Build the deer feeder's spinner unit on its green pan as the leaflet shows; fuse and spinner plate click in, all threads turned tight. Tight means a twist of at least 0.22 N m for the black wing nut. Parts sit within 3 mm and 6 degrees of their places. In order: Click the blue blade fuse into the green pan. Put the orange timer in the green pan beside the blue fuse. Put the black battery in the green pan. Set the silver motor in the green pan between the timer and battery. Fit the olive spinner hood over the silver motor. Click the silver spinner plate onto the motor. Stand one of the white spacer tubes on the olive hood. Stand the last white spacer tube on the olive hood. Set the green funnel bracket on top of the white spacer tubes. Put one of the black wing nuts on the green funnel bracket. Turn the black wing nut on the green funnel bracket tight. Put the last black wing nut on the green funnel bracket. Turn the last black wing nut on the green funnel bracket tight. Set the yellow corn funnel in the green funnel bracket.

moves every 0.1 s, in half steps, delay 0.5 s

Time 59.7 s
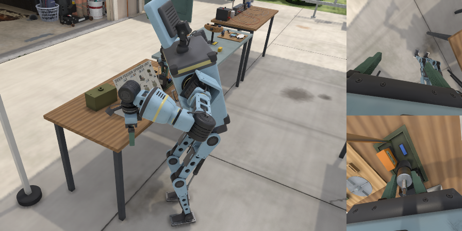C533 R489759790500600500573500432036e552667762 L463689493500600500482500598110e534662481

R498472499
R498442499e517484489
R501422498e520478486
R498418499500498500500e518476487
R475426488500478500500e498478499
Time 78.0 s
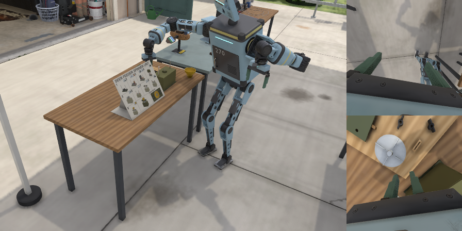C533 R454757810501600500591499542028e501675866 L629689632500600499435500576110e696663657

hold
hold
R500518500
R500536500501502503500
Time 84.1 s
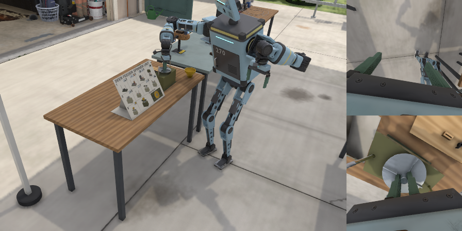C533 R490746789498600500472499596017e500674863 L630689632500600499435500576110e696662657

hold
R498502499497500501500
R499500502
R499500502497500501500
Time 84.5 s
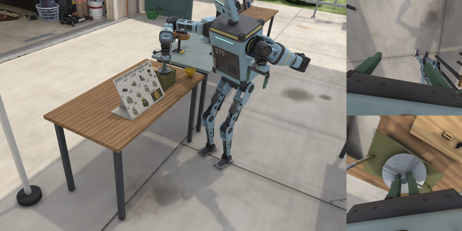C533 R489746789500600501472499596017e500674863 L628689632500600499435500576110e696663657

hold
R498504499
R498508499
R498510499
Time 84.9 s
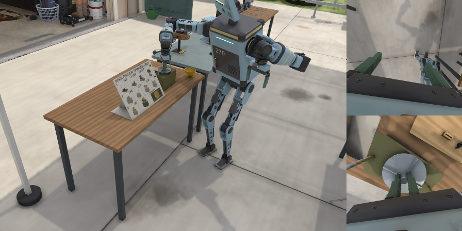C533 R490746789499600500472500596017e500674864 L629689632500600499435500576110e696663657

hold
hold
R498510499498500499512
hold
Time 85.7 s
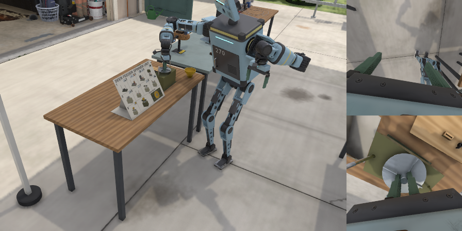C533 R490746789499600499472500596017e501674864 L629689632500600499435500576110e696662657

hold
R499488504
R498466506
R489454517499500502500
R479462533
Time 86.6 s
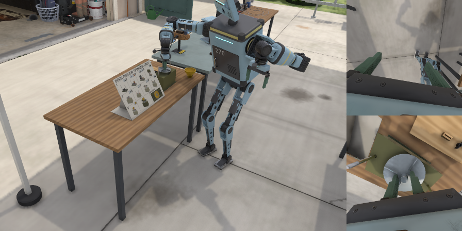C533 R489741789499600499472501596029e502673867 L629689632500600499435500576110e696662657

R466500549500502500500
R466502549500506500500
R466502549500514500500
R467500547502520501500
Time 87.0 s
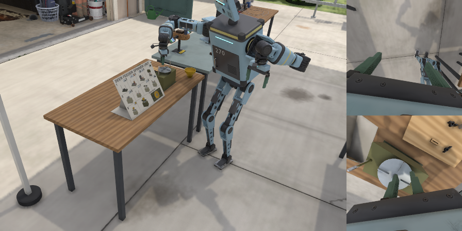C533 R483737799499600499472501596029e507672874 L629689632500600499435500576110e696662657

R467500547502526501500
R467500547500528500500
R466500549500528500500
R466502549500528500500
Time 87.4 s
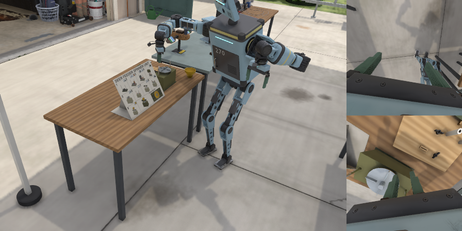C533 R476737809499600498475501597029e511672880 L629689632500600499435500576110e696662657

R469506548500530500500
R470512546500530500500
R469520542500528500500
R472530541500528500500
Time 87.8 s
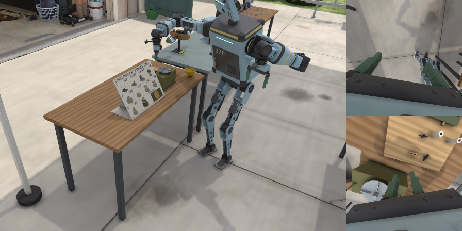C533 R468737819499600499494501600029e514672883 L629689632500600499435500576110e696662657

R472534539500530500500
R472534539500530500500
R474536539500528500500
R472536539500528500500
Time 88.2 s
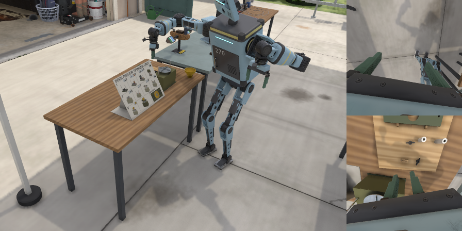C533 R462739830499600499515501599029e516672885 L629689632500600499435500576110e696662657

R472534539500528500500
R472534539500528500500
R476532536502524501500
R480526529502522501500
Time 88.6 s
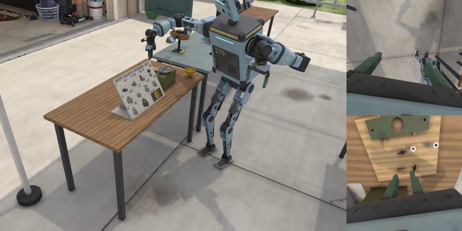C533 R456745837499600499534501594029e516673885 L629689632500600499435500576110e696662657

R489514517500512500500
R496504505500504500500
hold
hold
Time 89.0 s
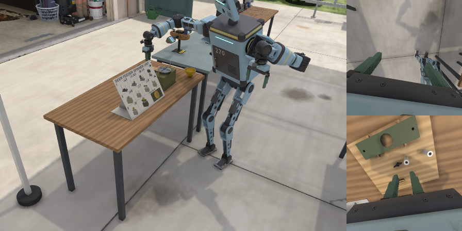C533 R450753845499600499553501585029e514674883 L629689632500600499435500576110e696662657

R502520501
R504538500501500498500
R504546500
R502542501
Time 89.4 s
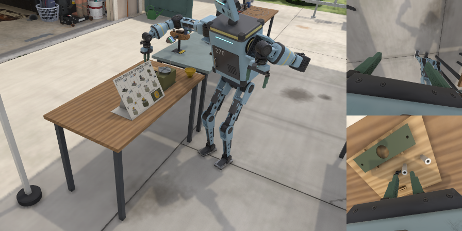C533 R448757849499600500561501579029e513674882 L629689632500600499435500576110e696662657

R500538500
R500530500
R500518500
R500506500
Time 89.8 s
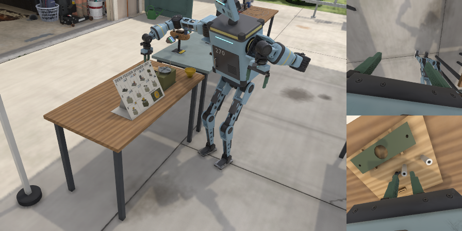C533 R448762849500600500561500579029e512676880 L629689632500600499435500576110e696662657

hold
R501500503500500500481
R500500500
hold
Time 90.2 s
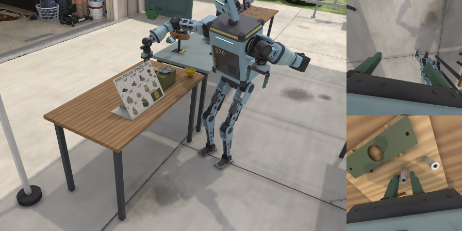C533 R448769849500600500561500579029e510677878 L629689632500600499435500576110e696662657

R500500500
hold
R500500500500500500495
R500500500500500500504
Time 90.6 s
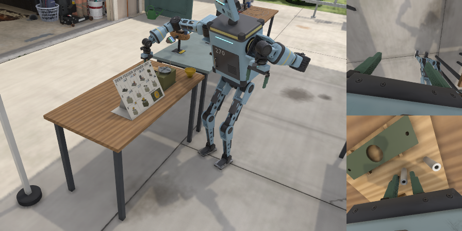C533 R448769849500600500561500579018e510677878 L629689632500600499435500576110e696662657

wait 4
R500474500
R503446497500498500500
R521434484500490500500
R539440470500480500500
R555442457500470500500
R566442450501466498500
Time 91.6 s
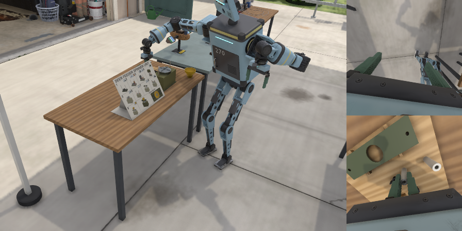C533 R448769849500600500561500579015e510677878 L629689632500600499435500576110e696662657

R569442447498464499500
R567442446498464499500
R567442446501464498500
R569442447501464498500
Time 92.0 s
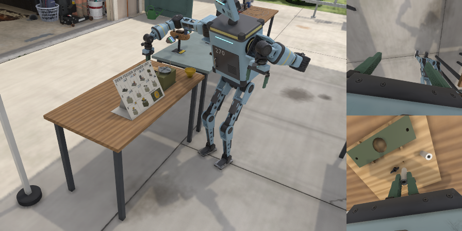C533 R454756845499600500553500585015e516673885 L629689632500600499435500576110e696662657

R569444447499464497500
R569444447499466497500
R567444446501466498500
R567442446500464500500
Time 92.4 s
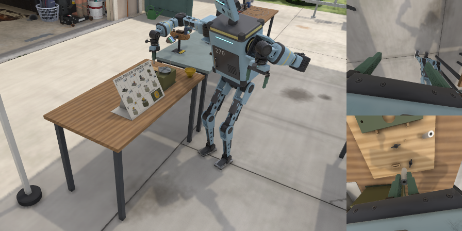C533 R467745835499600500531501595015e520671889 L629689632500600499435500576110e696662657

R567444448500464500500
R566446450499466497500
R552456458499472497500
R535470470501482498500
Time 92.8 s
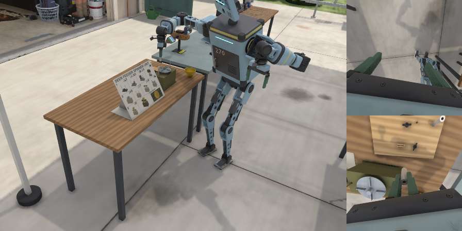C533 R482732824499600500506500600015e522670890 L629689632500600499435500576110e696662657

R518484486500490500500
hold
hold
hold
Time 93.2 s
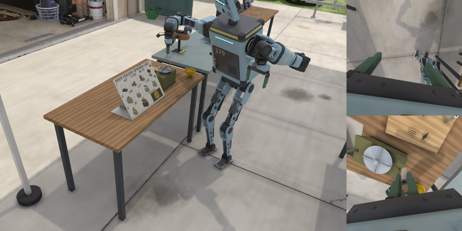C533 R497719812499600500477500597015e517670886 L629689632500600499435500576110e696662657

R498512499
R497522497
R497526497501500498500
R498522499
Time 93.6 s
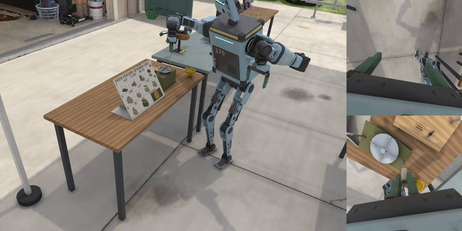C533 R501716809499600500470500596015e516670885 L629689632500600499435500576110e696662657

R500520500
R500516500
R500510500
hold
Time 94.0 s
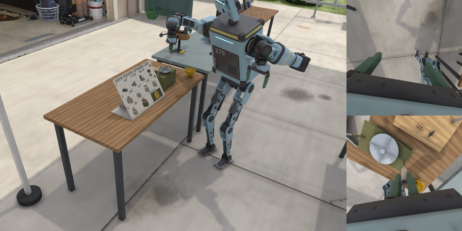C533 R501718809499600500471500596015e516670885 L629689632500600499435500576110e696662657

hold
hold
R500520500
R500544500
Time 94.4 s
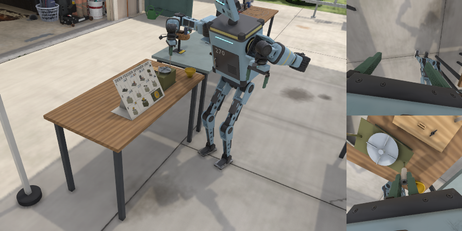C533 R500723809500600500471500596015e516670885 L629689632500600499435500576110e696662657

R500560500
R500562500
R500554500
R500542500
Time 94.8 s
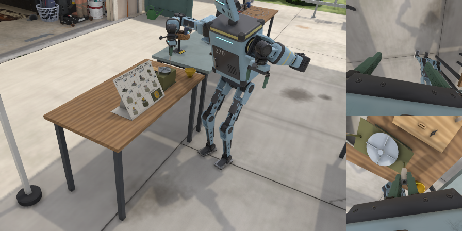C533 R500723809500600500471500596015e516670885 L629689632500600499435500576110e696662657

R500532500
R500524500
R500512500
hold
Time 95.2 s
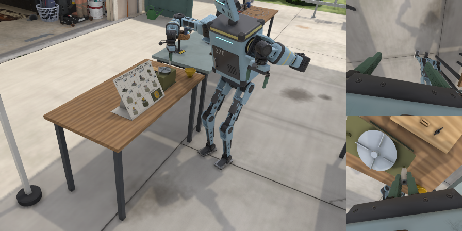C533 R501737809501600500471500596015e515672884 L629689632500600499435500576110e696662657

hold
R500504500500500500512
hold
hold
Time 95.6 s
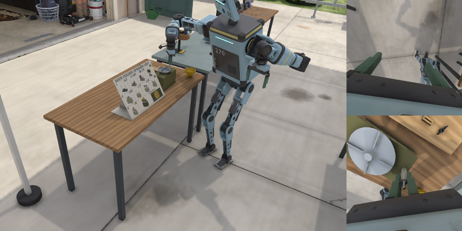C533 R501742809500600500471500596015e515673884 L629689632500600499435500576110e696662657

hold
hold
R500498500
hold
hold
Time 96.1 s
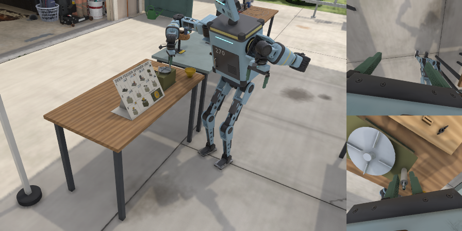C533 R501742809500600500471500596027e515673884 L629689632500600499435500576110e696662657

hold
R500480500
R500460500
R500444500
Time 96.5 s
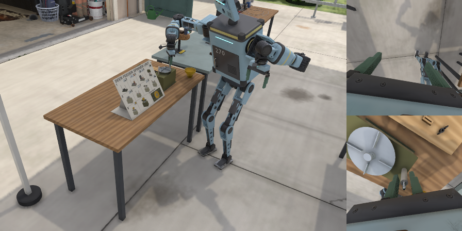C533 R501742809500600500471500596027e515673884 L629689632500600499435500576110e696662657

R497440503
R480458524
R463486548500502500500
R450514564500504500500
R443532572500508500503
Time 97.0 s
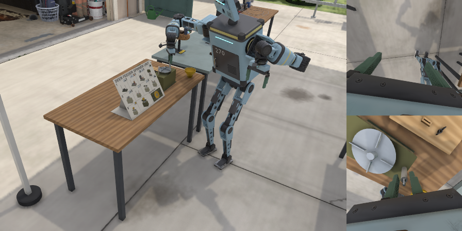C533 R501736809500600500471500596027e516672885 L629689632500600499435500576110e696662657

R442540574500518500500e531496525
R443540572500528500500e526500521
R441540572500536500500
R441540576502542501500
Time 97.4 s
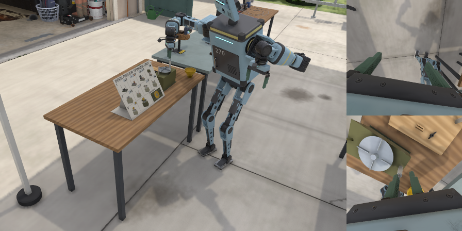C533 R496729814500600500471500596027e519670888 L629689632500600500435500576110e696662657

R442540574502546501500
R443538572500548500500
R443538572499550502500
R443538572501550503500
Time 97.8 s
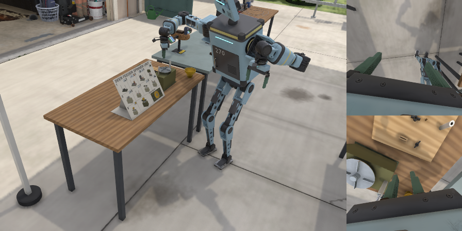C533 R483738831501600499487501599030e527668894 L629689632500600499435500576110e696662657

R443538572502550501500
R446536569502548501500
R458530555500538500500
R471520536500526500500
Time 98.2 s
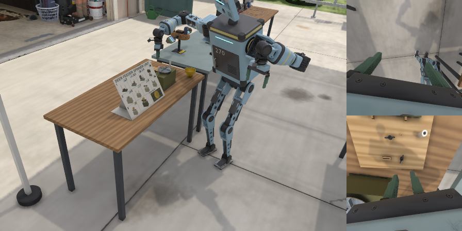C533 R470747847501600499521500598030e527668894 L629689632500600499435500576110e696662657

R484510520
R493502506502504501500
hold
hold
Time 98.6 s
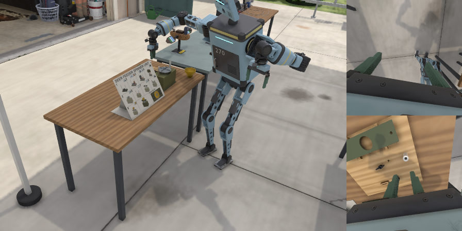C533 R458755862501600500555500584030e523670891 L629689632500600499435500576110e696662657

R501520498499500502500
R501538498
R502546501
R500542500499500502500
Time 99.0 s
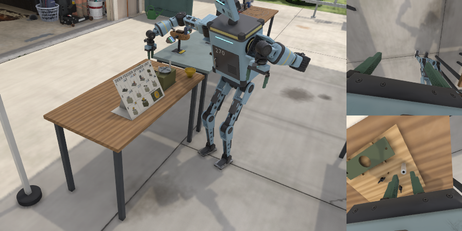C533 R455757866501600500562500579030e522670890 L629689632500600499435500576110e696662657

R500538500
R500532500
R500518500
R500506500
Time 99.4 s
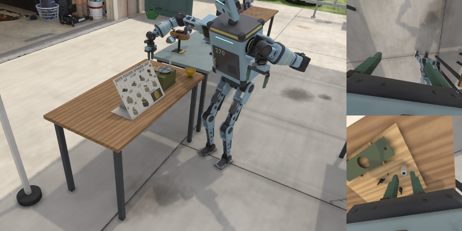C533 R455762865500600500562500579030e520672889 L629689632500600499435500576110e696662657

hold
R500500500500500500480
hold
hold
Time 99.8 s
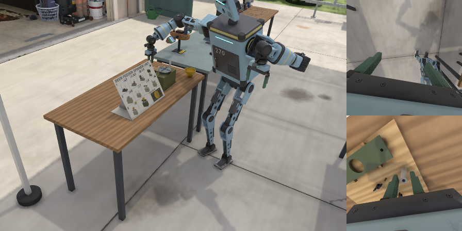C533 R455769865499600499562501579030e518673887 L629689632500600499435500576110e696662657

hold
hold
R500500500500500500495
R500500500500500500504
